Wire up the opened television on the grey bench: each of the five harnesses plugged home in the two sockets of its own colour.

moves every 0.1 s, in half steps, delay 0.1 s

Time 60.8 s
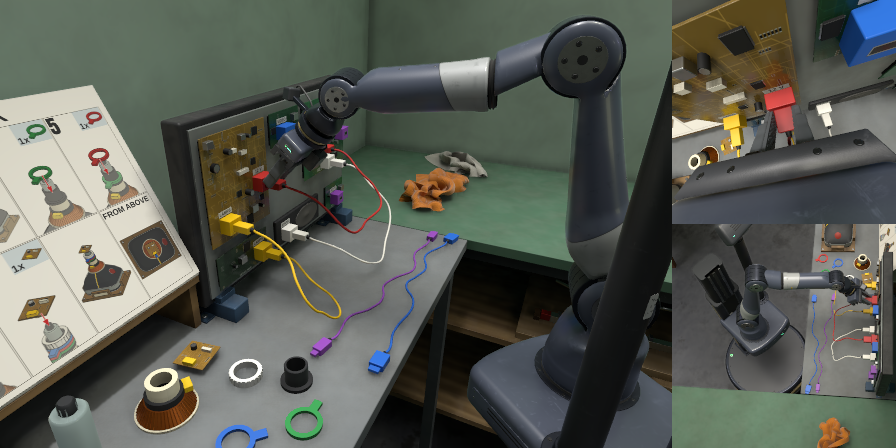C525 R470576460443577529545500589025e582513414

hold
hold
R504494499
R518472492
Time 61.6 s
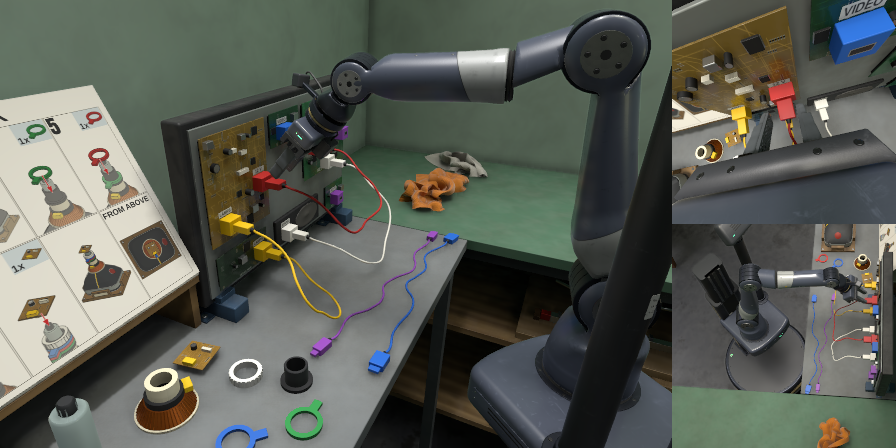C525 R476570456442577527542500591037e589511411

R537518456500466500500
R537520458500466500500
R535524455500464500500
R533526461500464500500
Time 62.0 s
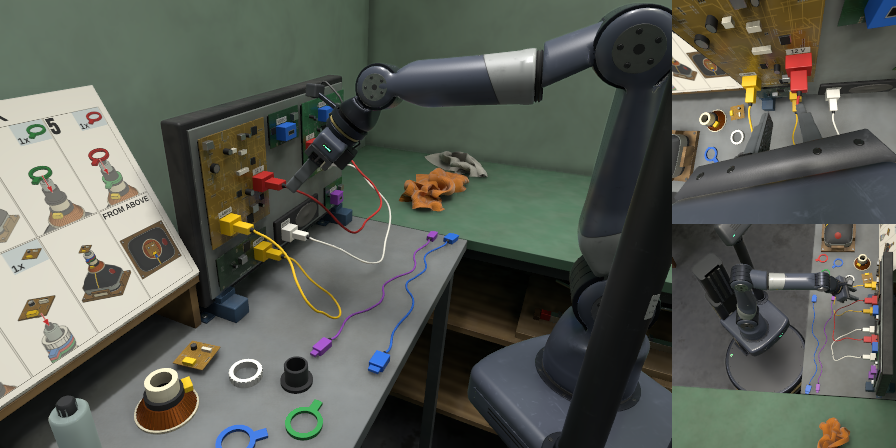C525 R483574447437576512519500598037e597509409

R532530465501462498500
R529532468501464498500
R528534470500464500500
R531536469500464500500
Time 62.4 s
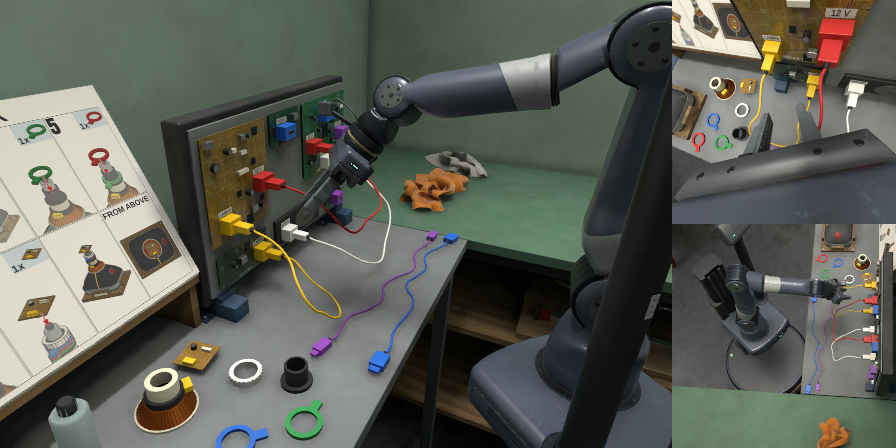C525 R490580439436577495492500600037e601509408

R532538469501464498500
R536544464501464498500
R538548461500464500500
R543554458500464500500
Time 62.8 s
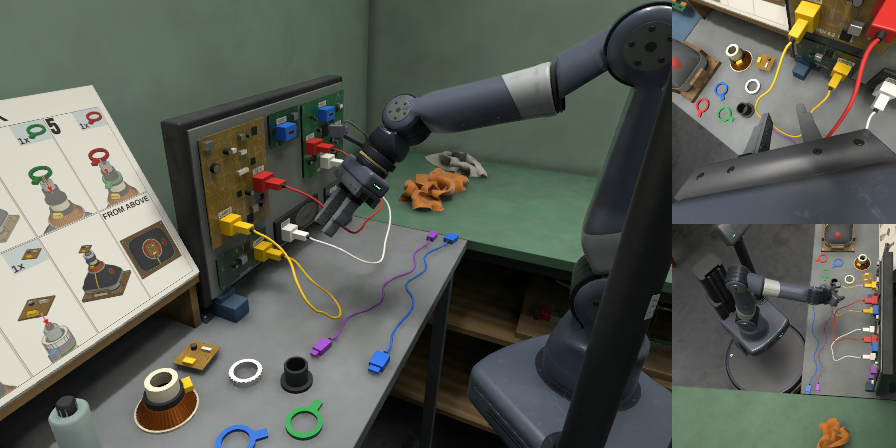C525 R496589431440577478466500594037e600509408

R549562454500464500503
R551566448500464500500
R553568447500464500500
R553570449500464500500
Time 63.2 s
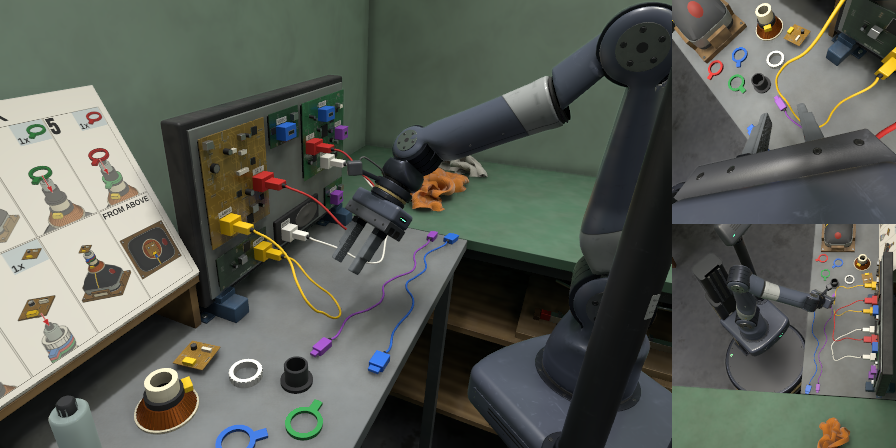C525 R505601422447577464444500583040e599509410

R553570449500464500500
R549564452500464500500
R547556460500464500500
R536544471500470500500
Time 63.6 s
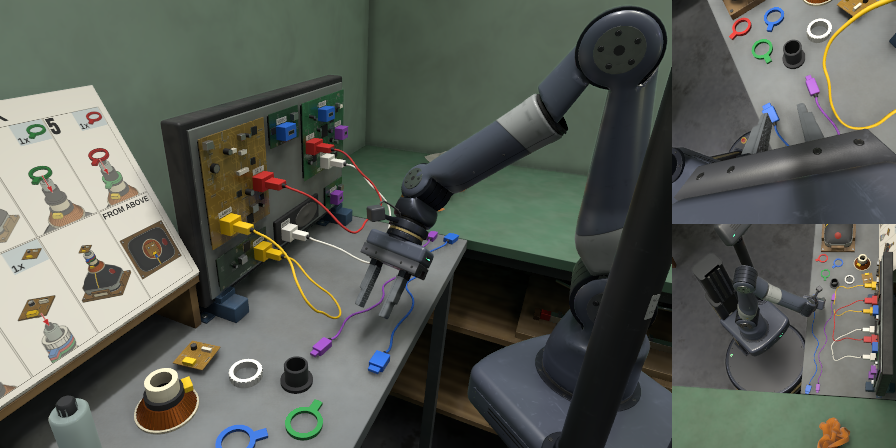C525 R518618409460576449422500562040e593511412

R527532480500478500500
R514516490500488500500
hold
hold
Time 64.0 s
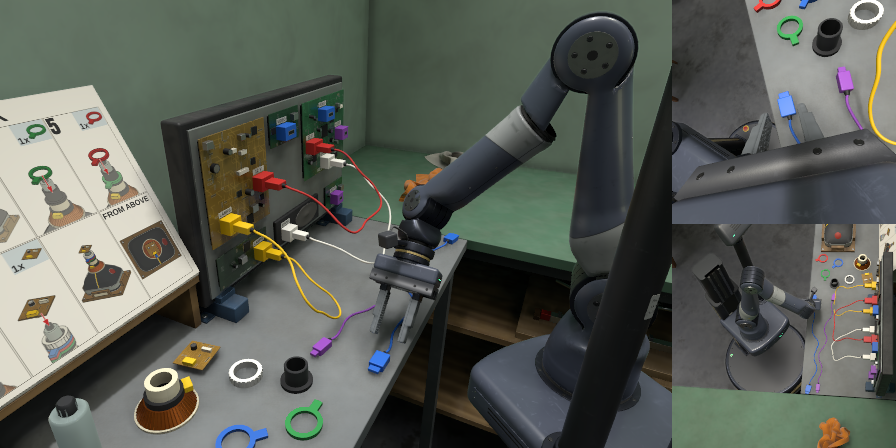C525 R523625404469576443412500548040e587512415

hold
hold
R490518488
R481534476
R482536474
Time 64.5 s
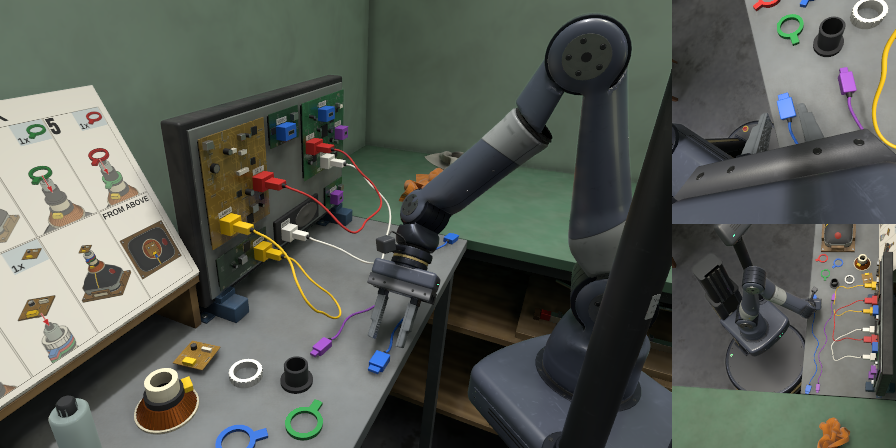C525 R522628403469576443412500548040e585513415

R490528481
R495520490
R498510495
R501502498502500501500
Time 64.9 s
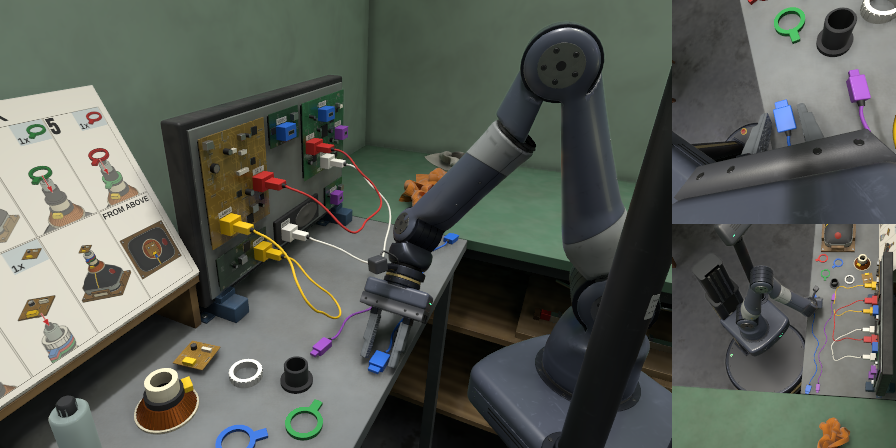C525 R519633399469576443412500548040e578515416

R503500499
R503500499500500500500
R500500500500500500461
hold
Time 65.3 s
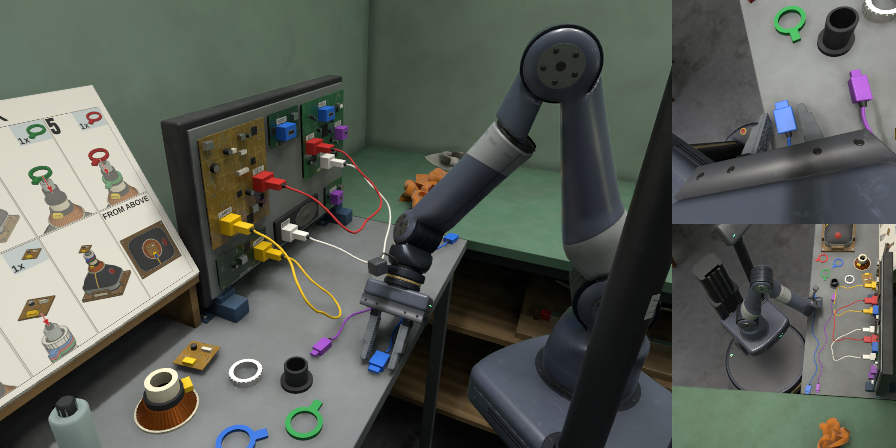C525 R519634399469577444412500548040e577515416

R502498501
hold
hold
hold
hold
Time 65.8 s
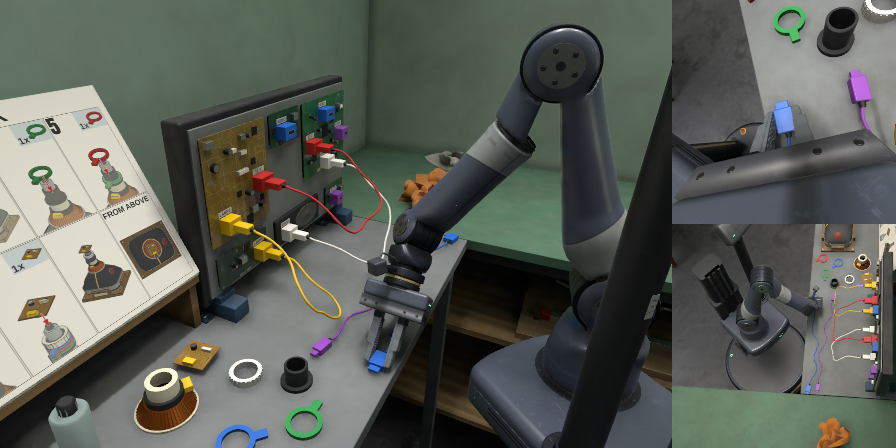C525 R519634399469577444412500548025e577515416

hold
R499468504500510500500
R494434506500522500500
R492412510500530500500
R489402513499534502500
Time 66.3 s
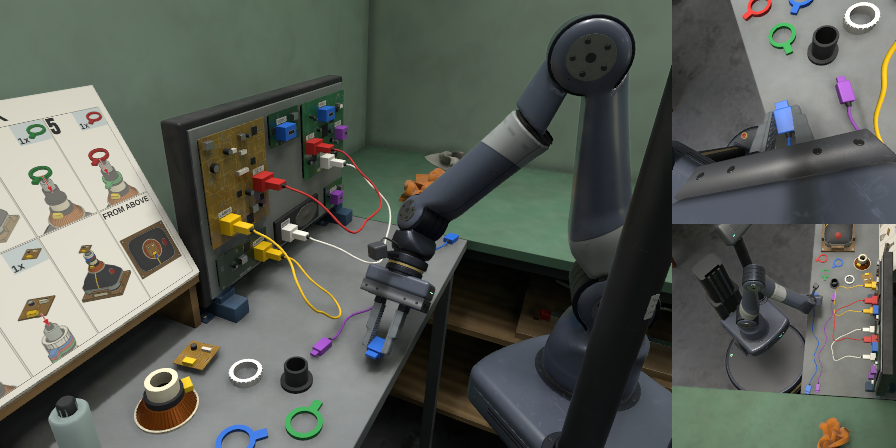C525 R518627400465577447416500555025e585512413

R488398517499534502500
R489396519499536502500
R488394521499536502500
R487396523501534503500
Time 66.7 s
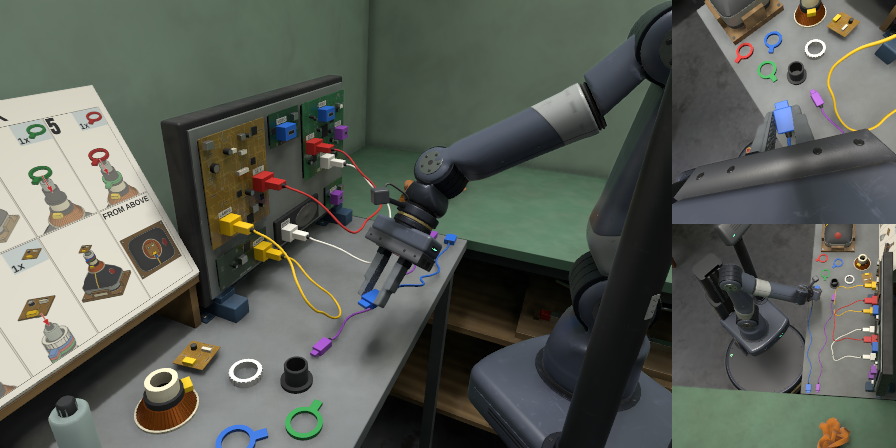C525 R515602404450577460436499577025e607508405

R485398529502536501500
R483400534500536500500
R479406541499536502500
R475412551499538502500
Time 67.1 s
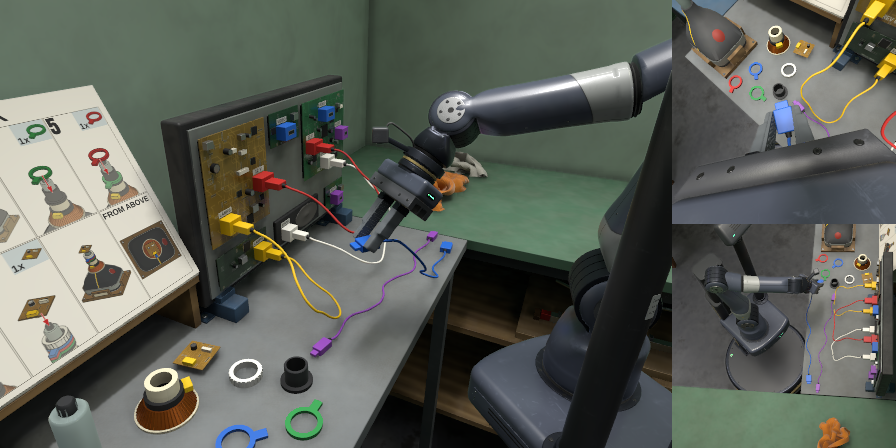C525 R511581410441577475458498591025e622509399

R470424566499538502500
R462440580499536502500
R460456592500536500500
R463468597500536500500
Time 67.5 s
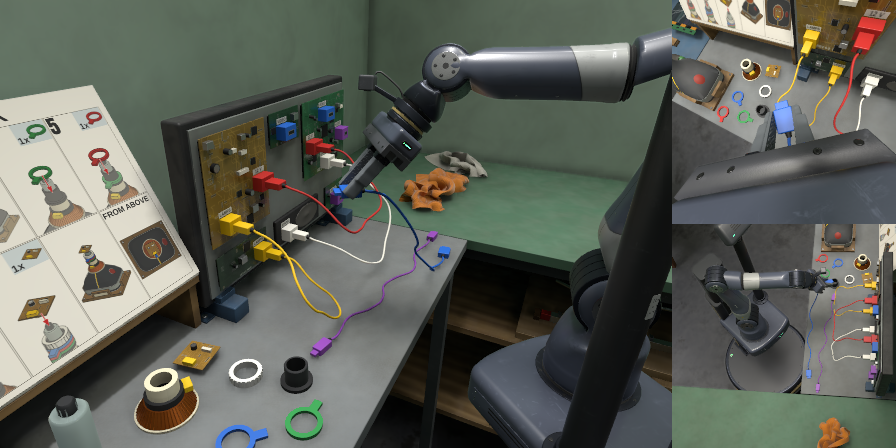C525 R505566423436576490481498598025e621509399

R463478601500536500500
R465482602500536500500
R466486600497536501500
R466488605499536502500
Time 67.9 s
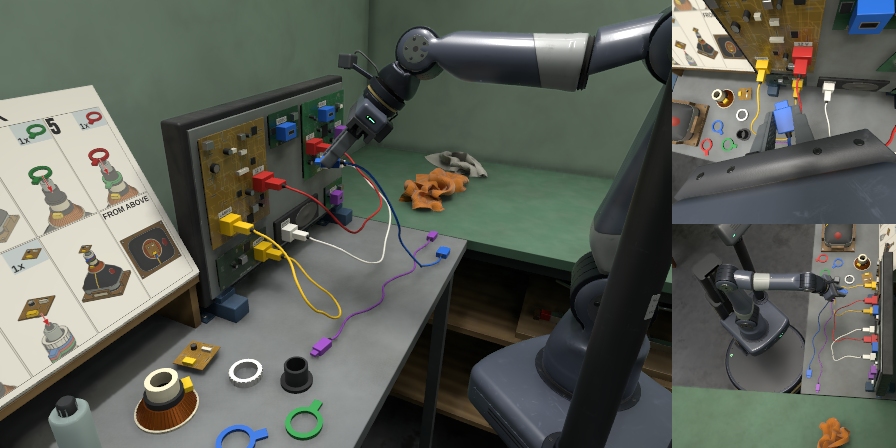C525 R496561447436577509511498599025e610508403

R467492603500536500500
R469492597500534500500
R474494582500530500500
R481496563500524500500
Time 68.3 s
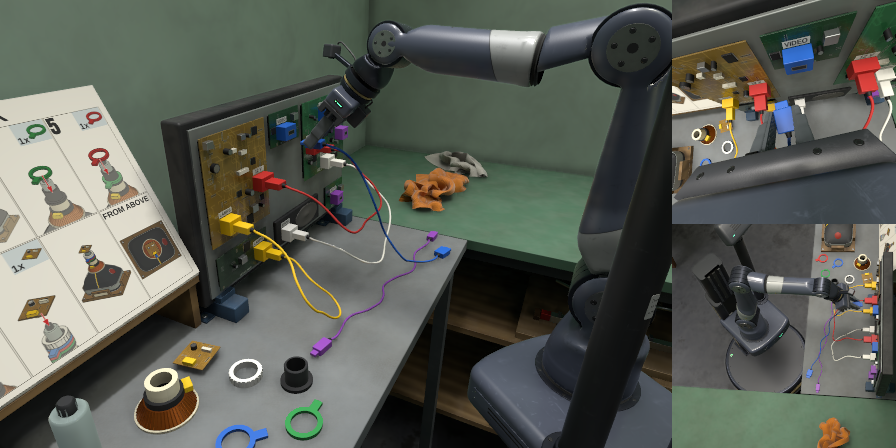C525 R489559467440577522534499594025e598510411

R491496531502512501500
R498498510
hold
hold
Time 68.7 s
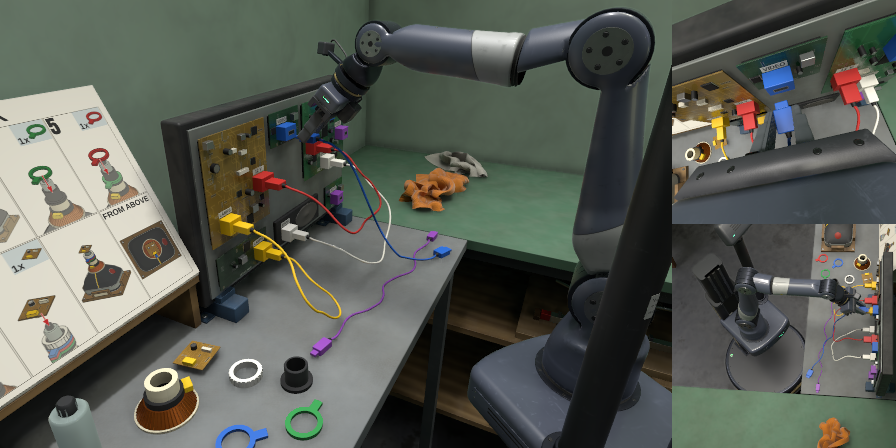C525 R486559475443577529544499590025e592511414

R498492506
R491488514
R487492512
R486498508
R482498508499500502500
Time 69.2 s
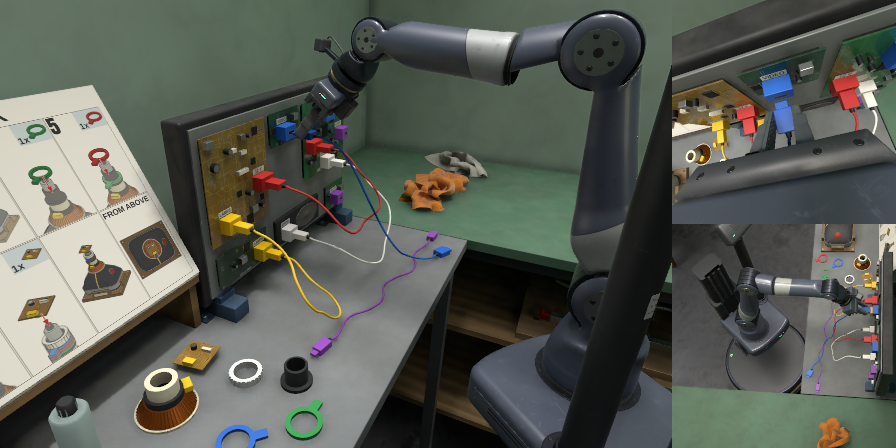C525 R484558478443577529544499590025e590511416

R476498513
R474500514502500505500
R467502514
R472502513504500508500
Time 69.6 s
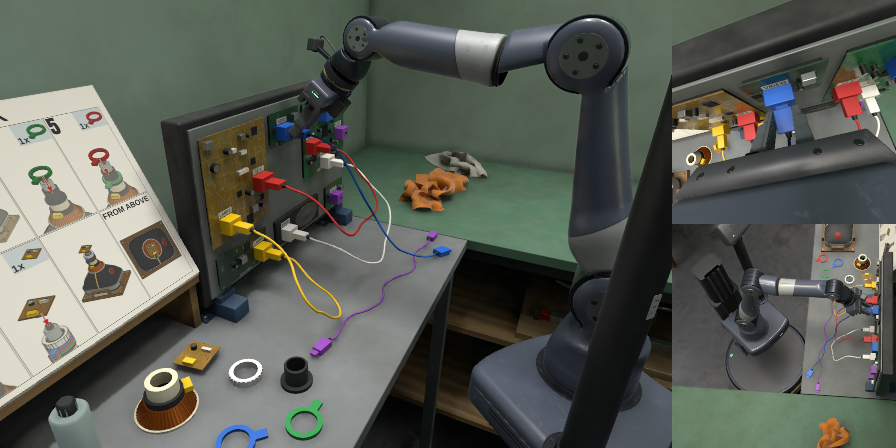C525 R481558479444578528544499590025e586513418

hold
R474502512
R475502510504500508500
hold
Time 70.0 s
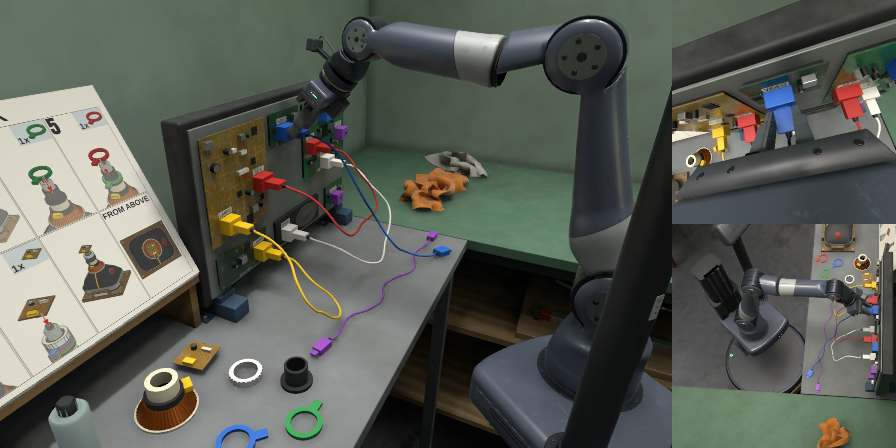C525 R481558479443577529544499590025e585513418

hold
R490500503501500503500
R503498499500500500500
R505498498
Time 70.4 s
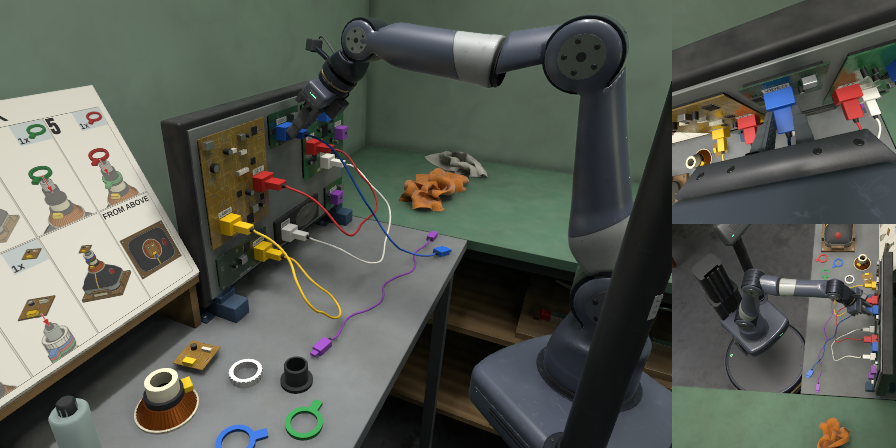C525 R480558480443577530545499589025e586513418

hold
R503498497
hold
R503498497500498500512
hold
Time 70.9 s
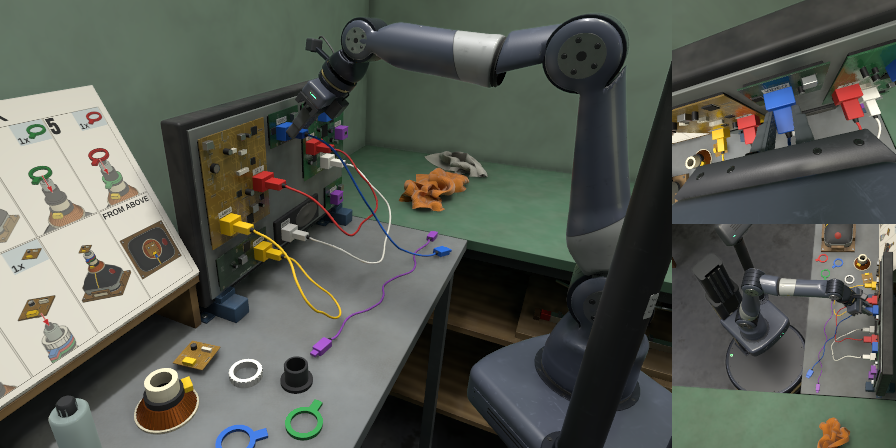C525 R480558480443577530545499589025e586513418

hold
hold
R507494498
R520472492
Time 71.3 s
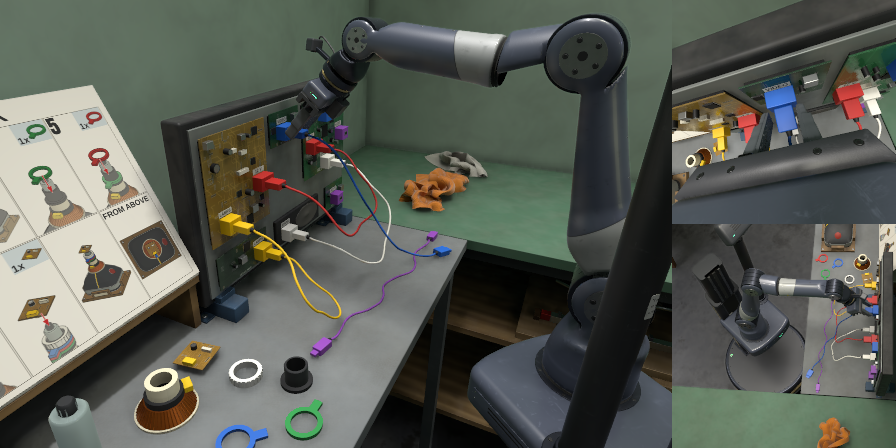C525 R480558479443577529544499590037e587513418

R533454486500502500500
R541464492499512502500
R542494502497522501500
R548512509498530499500
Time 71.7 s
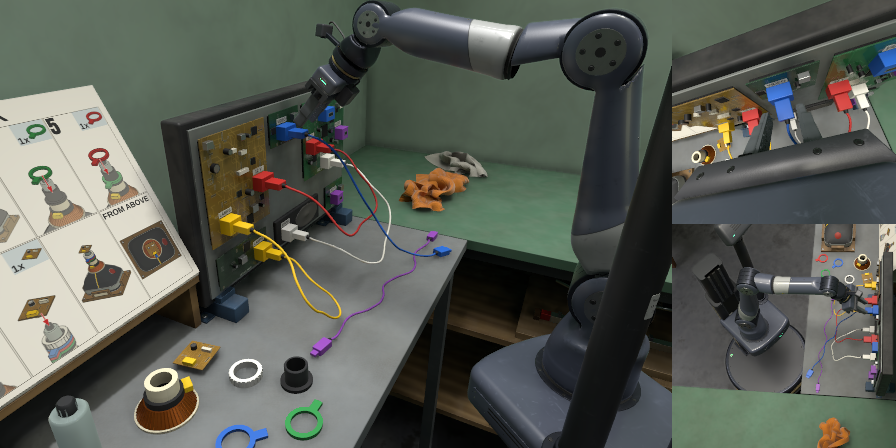C525 R486551477444576531547499588037e592511415

R556518510498534499500
R562522510498536499500
R564528513498536499500
R563536514498538499500
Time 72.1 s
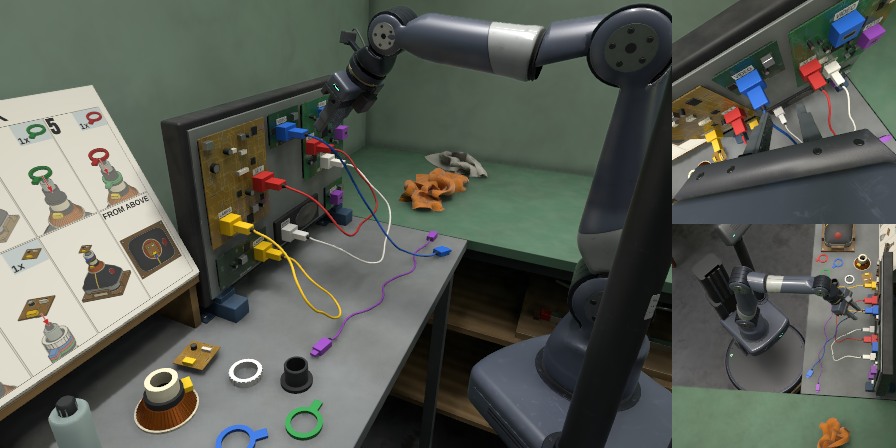C525 R497555479453577543567500574037e598509411

R563540514496538499503
R565548513496536499500
R567552514498536499500
R567556516498536499500
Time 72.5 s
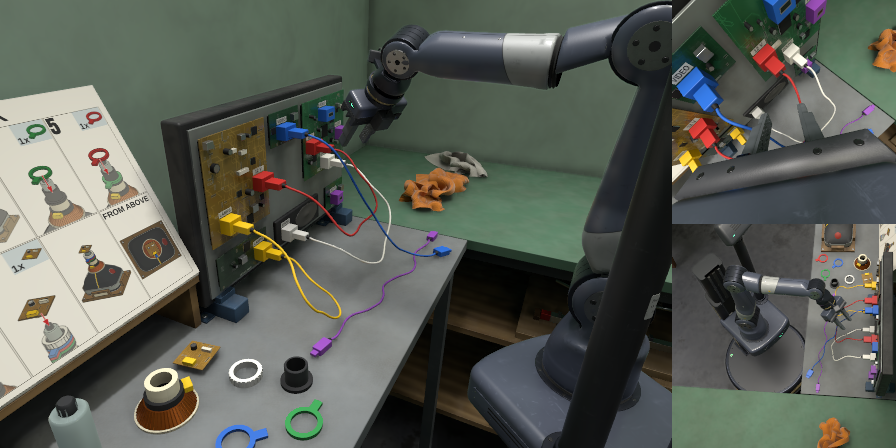C525 R511564482467578553585501552040e603509408

R567560516498538499500
R565562513498538499500
R565564513498536499504
R565564513496536499500
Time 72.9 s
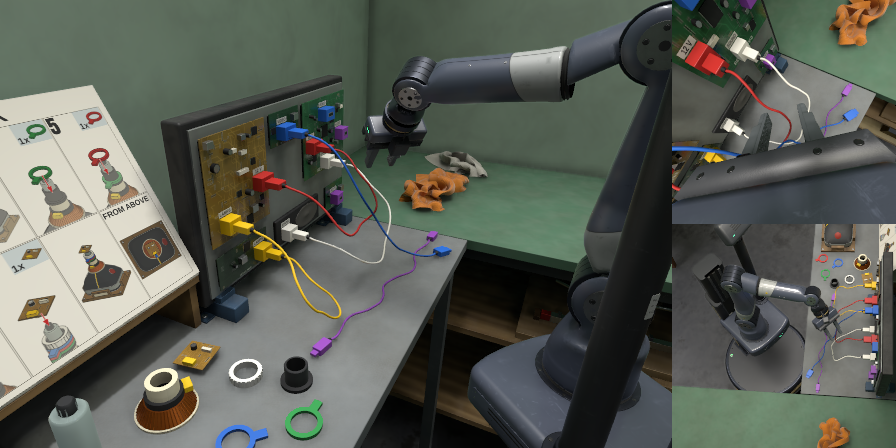C525 R525577485483579559596501526040e605509407

R562564512496538499504
R558564510498538499500
R556566510498536499500
R552564508497536501500
